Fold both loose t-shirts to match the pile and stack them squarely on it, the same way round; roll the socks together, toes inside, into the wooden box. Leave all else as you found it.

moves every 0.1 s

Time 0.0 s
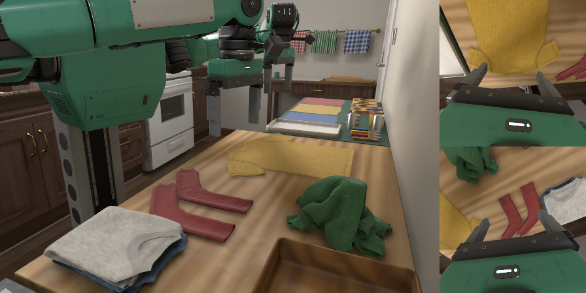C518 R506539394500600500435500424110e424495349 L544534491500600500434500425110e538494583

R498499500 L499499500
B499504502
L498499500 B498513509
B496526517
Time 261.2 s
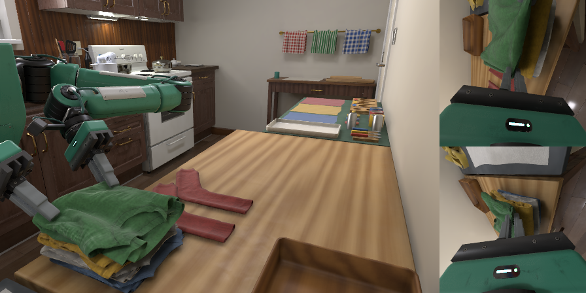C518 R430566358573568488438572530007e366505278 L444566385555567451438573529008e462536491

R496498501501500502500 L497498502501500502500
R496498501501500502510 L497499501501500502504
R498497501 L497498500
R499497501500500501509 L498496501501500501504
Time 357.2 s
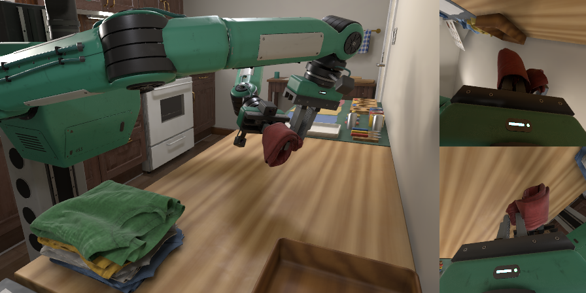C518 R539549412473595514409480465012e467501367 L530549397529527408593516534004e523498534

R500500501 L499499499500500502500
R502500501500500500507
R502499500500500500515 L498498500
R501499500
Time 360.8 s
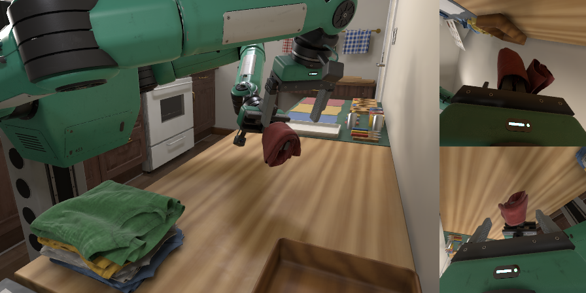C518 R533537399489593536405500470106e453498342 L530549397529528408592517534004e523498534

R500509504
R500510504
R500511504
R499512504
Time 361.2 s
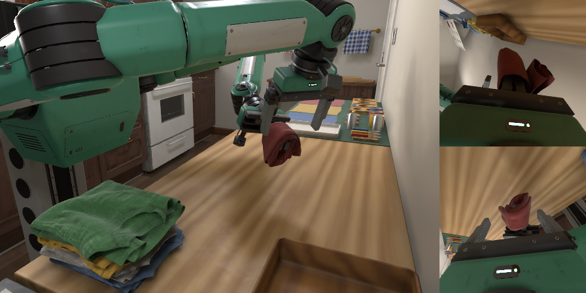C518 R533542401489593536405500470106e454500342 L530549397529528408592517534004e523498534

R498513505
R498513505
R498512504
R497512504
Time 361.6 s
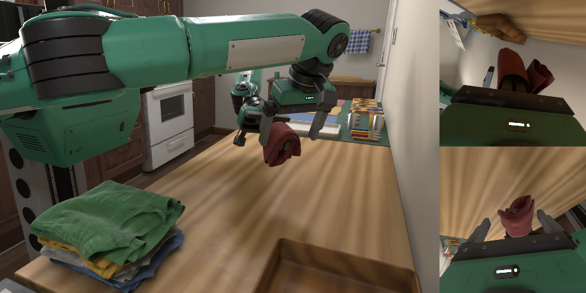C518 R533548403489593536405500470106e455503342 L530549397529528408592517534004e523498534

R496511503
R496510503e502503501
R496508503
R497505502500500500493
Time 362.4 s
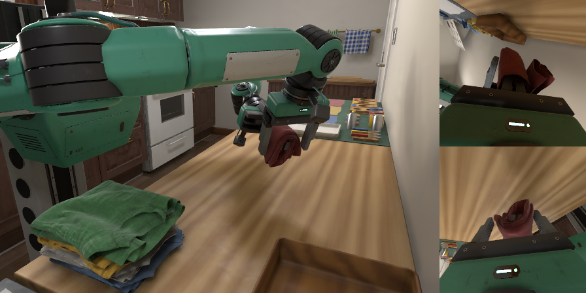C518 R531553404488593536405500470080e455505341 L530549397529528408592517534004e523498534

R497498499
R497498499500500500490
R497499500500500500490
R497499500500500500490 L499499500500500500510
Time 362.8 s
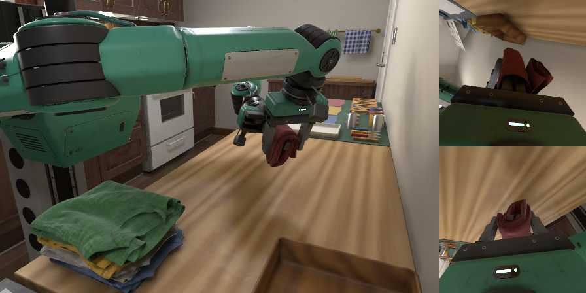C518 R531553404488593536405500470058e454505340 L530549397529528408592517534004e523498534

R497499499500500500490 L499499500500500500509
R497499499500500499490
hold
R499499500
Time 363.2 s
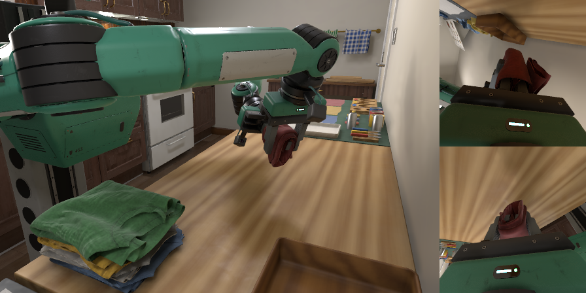C518 R530553404488593535405500469051e454505339 L531549397529528408592517534010e523498534

R499499500
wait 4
R499499500500500500494
hold
hold
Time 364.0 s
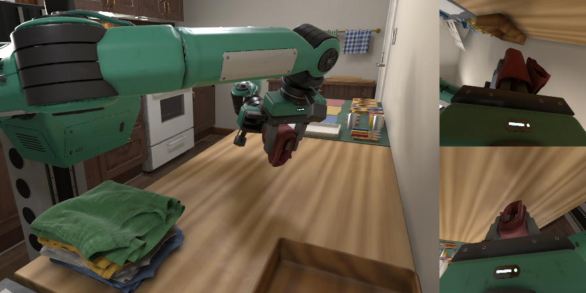C518 R530553404487593535405499469049e454505340 L531549397529528408593516534009e523498534

hold
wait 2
L498499500500500498500
L498499501501501495500
L497499502502503493500
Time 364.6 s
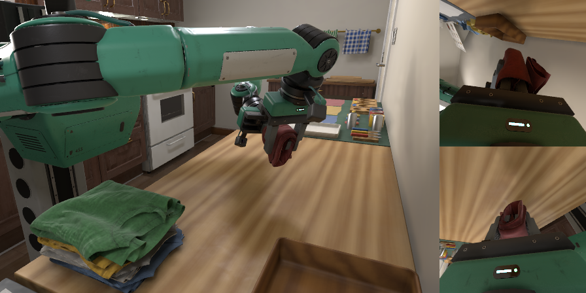C518 R530553404488593535405499469049e454505340 L531548397529527408593513534009e523498534

L497498503503503492500
L497498503
L496498503500499502500
R500500498 L496498504498498507500
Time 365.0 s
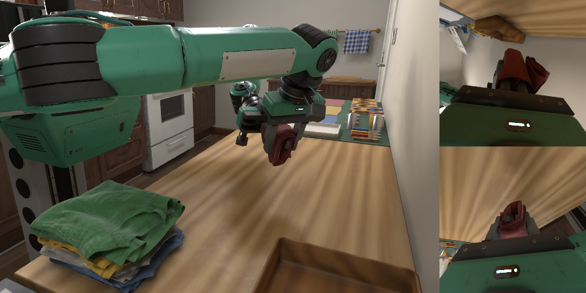C518 R529553404488593536405499469048e454505340 L530548398529528409594509533010e523496534

L496498505497498508500
R501500497500501499500 L496498505
L496497505501501499500
L496497505502502494500
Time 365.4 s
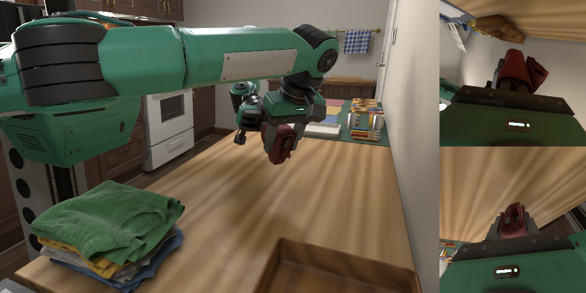C518 R529553405488592536405499469048e454505340 L530548400529528408594511533010e523497536

L496497505502502492500
R500500497 L496498505502502493500
L496498504502502495500
L497498503502502497500
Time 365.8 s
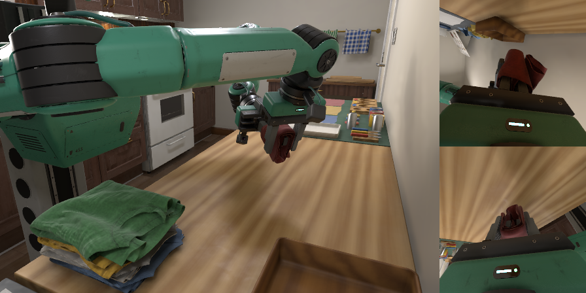C518 R529553404488592536405500469047e453505339 L530548401529527408595501531011e522495536

L497498502501501498500
hold
hold
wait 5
L497499502500500500504
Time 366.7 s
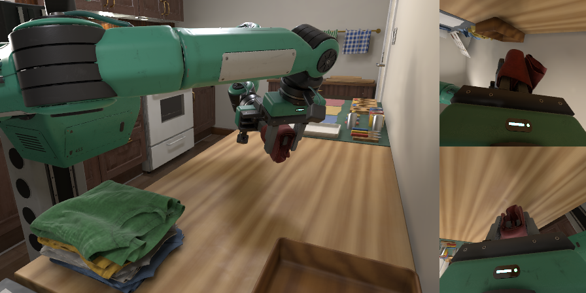C518 R530553404488593536405500470047e453505339 L529547401530527408595500531012e522494536

hold
R499499498499500500503 L497499501500501500504
hold
R500499498500500499504 L498499502500500500506
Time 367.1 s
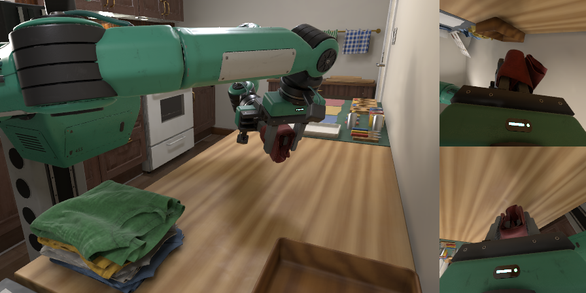C518 R529553404488593536405500469051e453505339 L529547401529527408595500530017e522495536

hold
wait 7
L497499502
L497499503
hold
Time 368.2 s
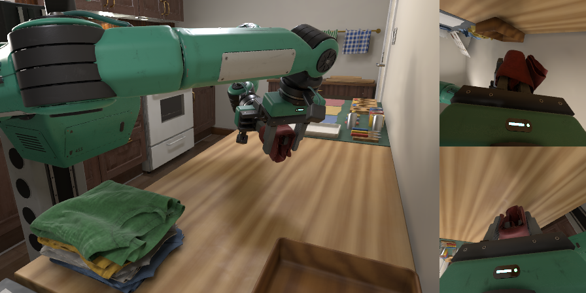C518 R529553404489593536405500469053e453505339 L529548401530527408595500531018e522495537

L498498503
hold
L497498502
L497499502
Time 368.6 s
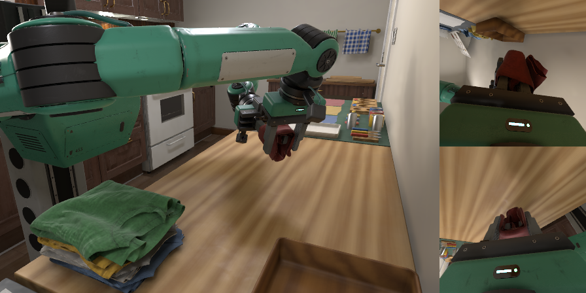C518 R530553404489593536405500469053e453505339 L529547402530527408595500531019e521495538

L498499502
hold
hold
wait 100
R499499499500500500510
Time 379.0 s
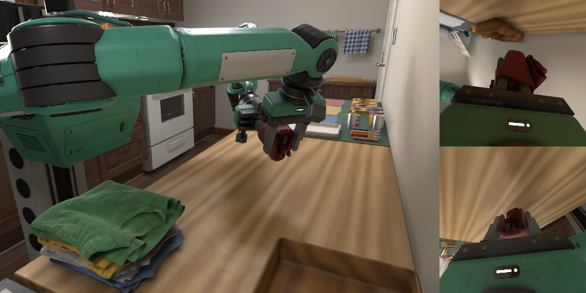C518 R530553404489593536405500469052e453505339 L529547403529527408595500531019e521495538

R500498499500500500520
R501498500
R500498501
R499495499499501501500
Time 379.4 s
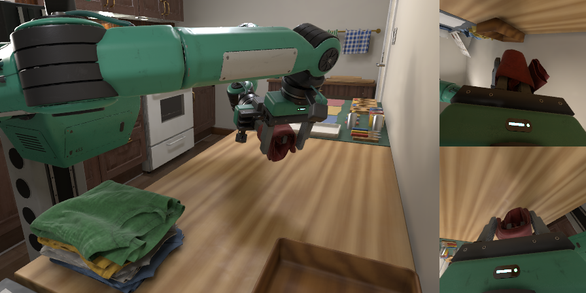C518 R530553404489593536405500469072e454505340 L529547403529527408595500530020e521495538

R499492497499502501504
R500491496500502500500
R500490496500502500500
R500489496500502501500
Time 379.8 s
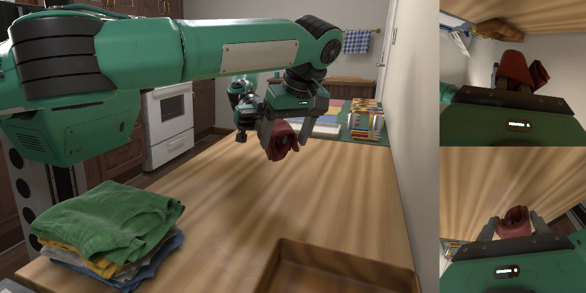C518 R531550403489593536404499472076e453503340 L529547403529527408595500530020e521495538

R500489496500502501506
R500489496500502501500
R500489496500503501503
R500489497500503501500
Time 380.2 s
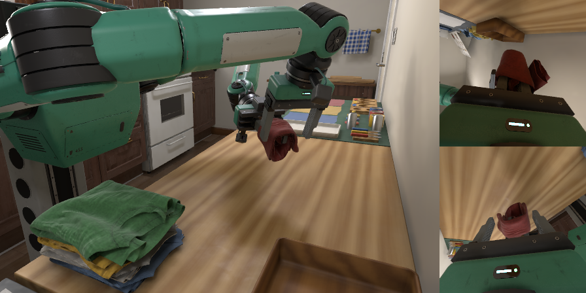C518 R531545401488593536403497476085e453501340 L529547403529527408595500530020e521495538

R500489497499503501504
R500489497499503501500
R500490498500503501503
R500492498500504501500
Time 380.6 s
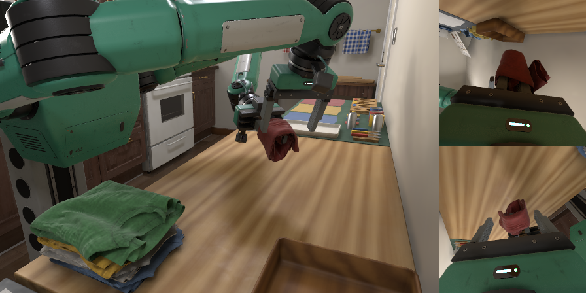C518 R532541400488593536402495480093e453499341 L529547403529527408595500530020e521495538

R500493498499507502500
R500493499498511504500
R501493501498515506504
R501494502498517507500
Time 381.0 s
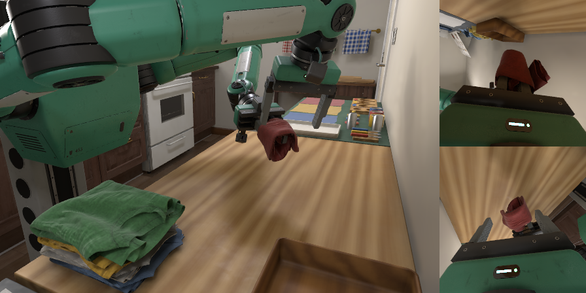C518 R533537399489593535401489497096e453497342 L529547403529527408595500530020e521495538

R501495502498518507500e502493507
R501495502498518506500
R501494503498517506504
R502495504498517507500
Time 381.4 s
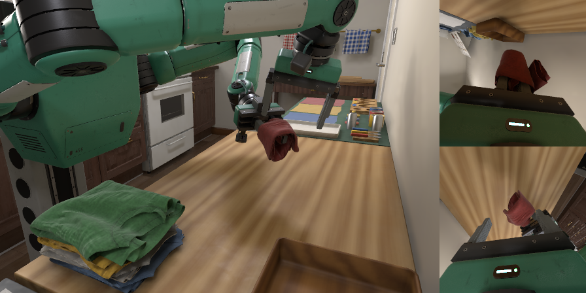C518 R534536401489593535405479525100e454493345 L529547403529527408595500530020e521495538

R502496504498517507500
R501496504498518506500
R501497504498518506504
R501498503498517507500
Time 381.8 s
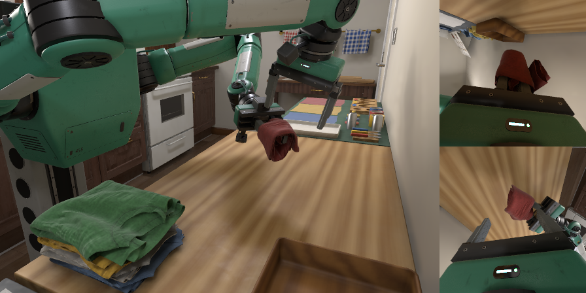C518 R535534402489593536418471550104e455491347 L529547403529527408595500530020e521495538

R501498503498516506500
R500499504498514505500
R500499504499512504500
R500500503499511504500
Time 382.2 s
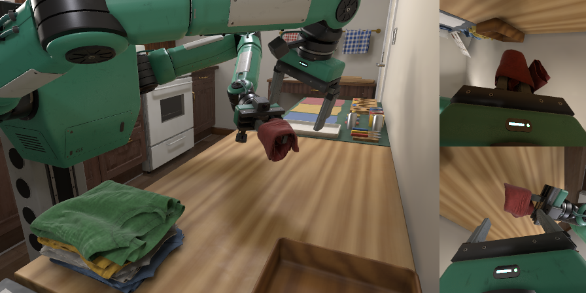C518 R536534404489593536434466567104e455490349 L529547403529527408595500530020e521495538

R500501503499511504500
R500502503499510504500e503497506
R499502503499509504503
R499502503499509503500
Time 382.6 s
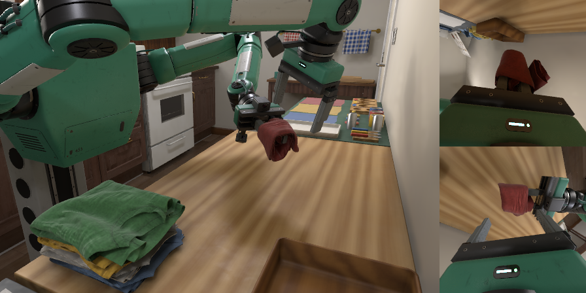C518 R537535406488593536448464577106e456488351 L529547403529527408595500530020e521495538

R499503503499509503500
R499502503499509503500
R499502503499508503500
R499503503499507503500
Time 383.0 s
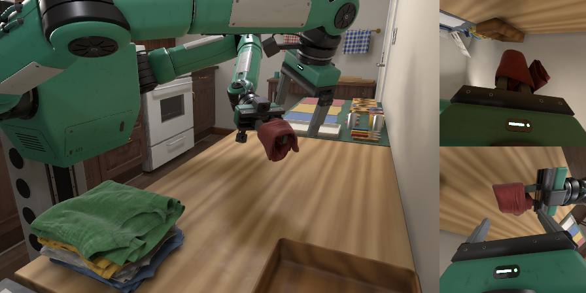C518 R537537407489593536461463584107e456488351 L529547403529527408595500530020e521495538

R499503502499507503500
R499502502499507502500
R499502502499505501500
R498501500500503501500
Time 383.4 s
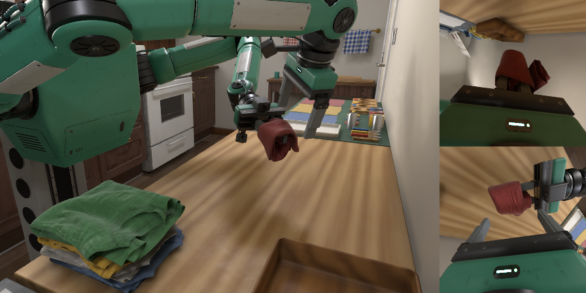C518 R537538408489593535470463588107e457488352 L529547403529527408595500530020e521495538

hold
R499499499
hold
hold
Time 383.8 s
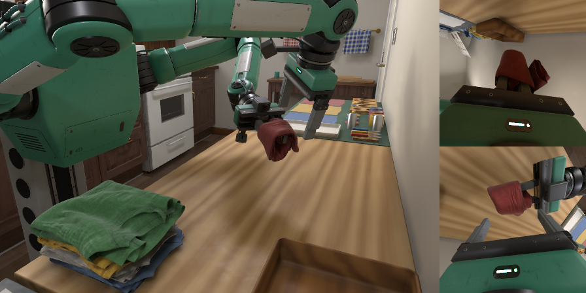C518 R537538408489593536472463588107e457488352 L529547403529527408595500530020e521495538

hold
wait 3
R498501500
R498503501
R498505502
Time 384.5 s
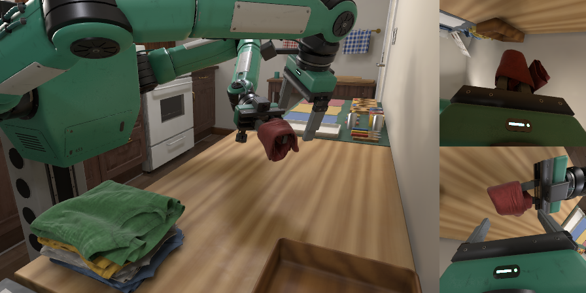C518 R537540409489593536472463588107e457488352 L529547403529527408595500530020e521495538

R498506502
R498506502
R498506502
R497507502
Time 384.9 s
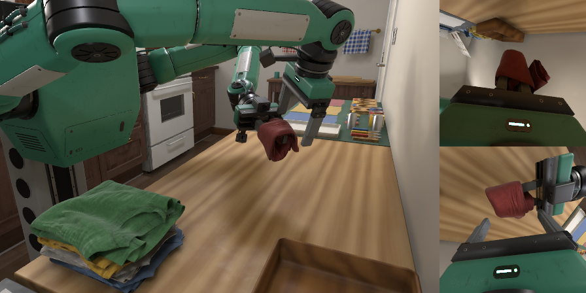C518 R537543410489593536472463588107e457490352 L529547403529527408595500530020e521495538

R497508502
R498507502
R499506502
R498506502
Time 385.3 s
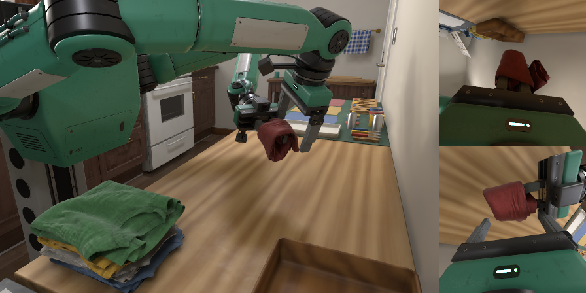C518 R537546411489593536472462588107e457491351 L529547403529527408595500530020e521495538

R498506502
R498505501
R498504501
hold
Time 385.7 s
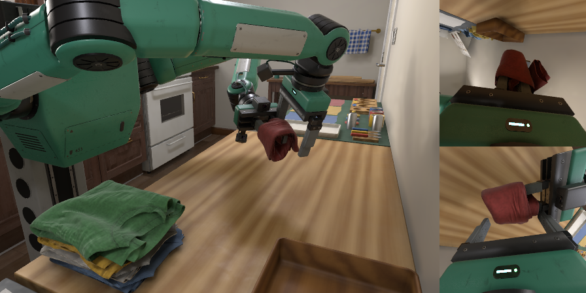C518 R536549411489593536472463588107e458492351 L529547403529527408595500530020e521495538

R498500500
hold
hold
L498498501
L498498502
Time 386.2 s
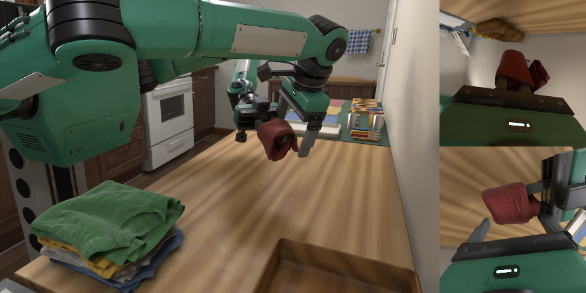C518 R536549411489593536472463588107e458492351 L529547403529527408595500530020e521495539

L498498503
L497498503
L497498503
L497498504
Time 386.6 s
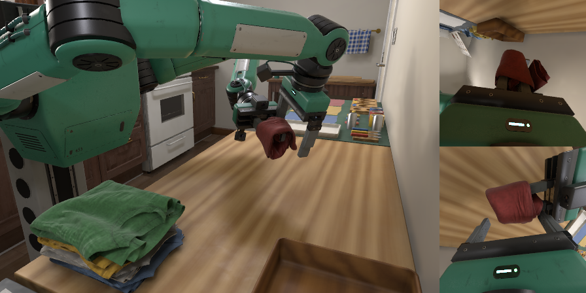C518 R536549411489593536472463588107e458492351 L528547405529527408595500530020e521494540

L497498504
L498498503
L498498503
L497498504
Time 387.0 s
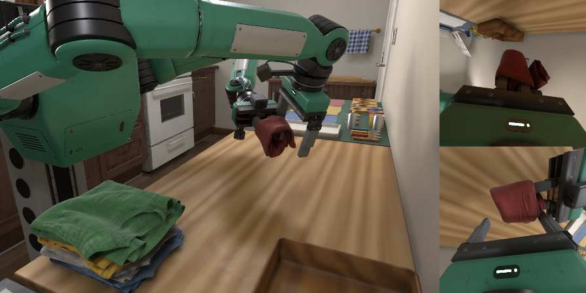C518 R536549411489593536472463588108e458492351 L528546406529527408595500530020e520494542

L497498503
L498498502
hold
hold
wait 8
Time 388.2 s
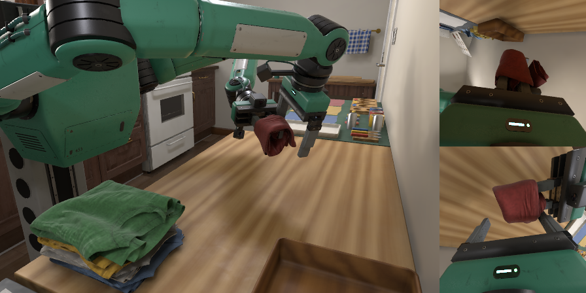C518 R536549411489593536472463588108e458492351 L527546407529527408595500530020e520494543

L498499500500500500497
hold
L499498501
hold
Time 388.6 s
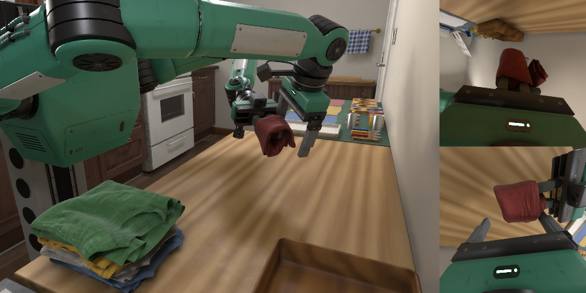C518 R536549411489593536472463588108e458492351 L527546408529527408595500530017e519494543

L499499500500500500497
L499499500
L499498501
L499498502
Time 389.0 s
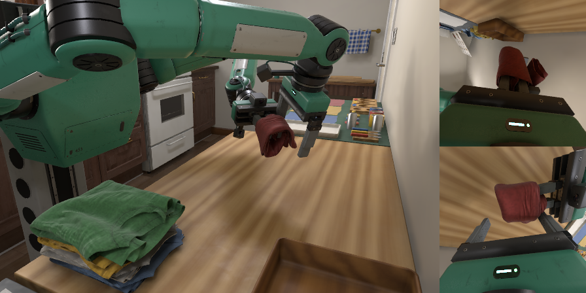C518 R536549411489593536472463588107e458492351 L527546408529527408595500530014e519494544

L499498503
L499498503
L498498503
L498498504
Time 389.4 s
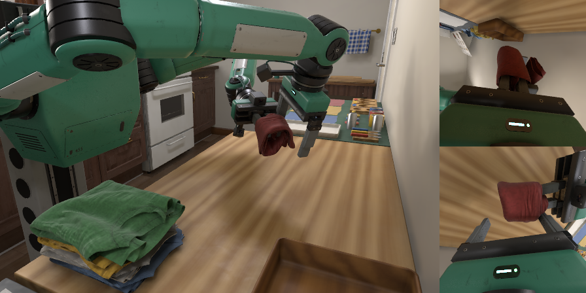C518 R536549411489593536472462588108e458492351 L527545410529527408595500530014e519494545

L498498504
L497498504
L496498504
L497498503
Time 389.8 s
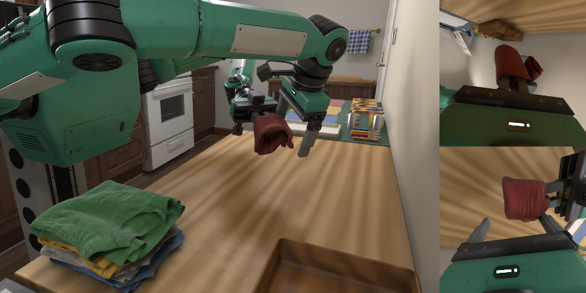C518 R536549411489593536472462588108e458492351 L527545412529527408595500530014e518494548

L498498503
L498498502
hold
hold
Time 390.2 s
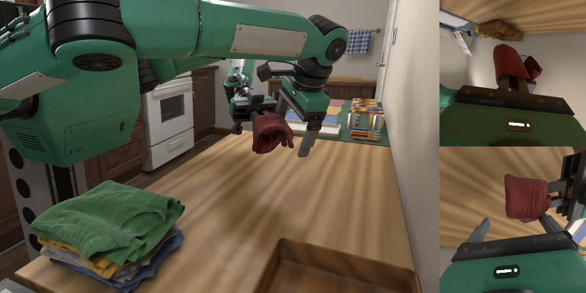C518 R536549411489593536472462588108e458492351 L526544412529527408595500530014e517493549

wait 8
R499497501
R499496501
R499495501
R499493500500499499500
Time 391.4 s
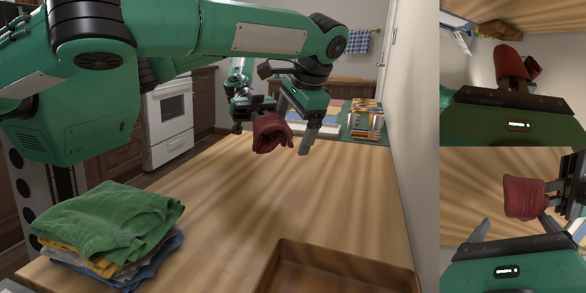C518 R536548412489593536472463588107e458492352 L526544412529527408595500530014e517493549

R499492499500498499500
R499490498500497499500
R500489498501497499500
R500488497501497499500
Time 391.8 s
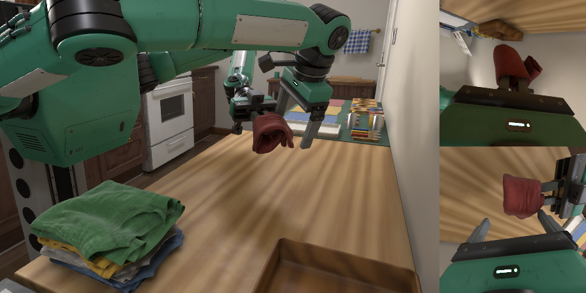C518 R537544412489593536468462587107e458491352 L526544412529527408595500530014e517493549

R500488496500497499500
R500487496500497499500
R499488497500498499500
R499489497500498499500
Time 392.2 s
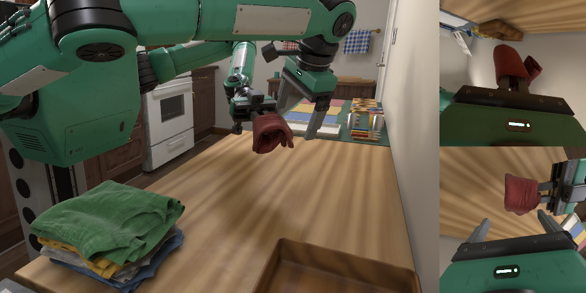C518 R537540410488593536464463586107e457489353 L526544412529527408595500530014e517493549

R499491496501497498500
R498493497501496498500
R498495497501494498500
R497495497501491497500
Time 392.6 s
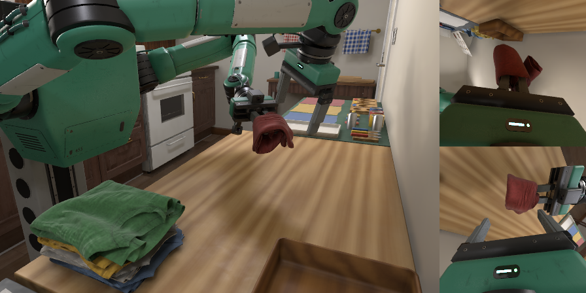C518 R537536409489593536457463583107e457489352 L526544412529527408595500530014e517493549

R496496497501489496500
R496496498501488495500
R495496498501488495500
R494497498502489495500e498499497
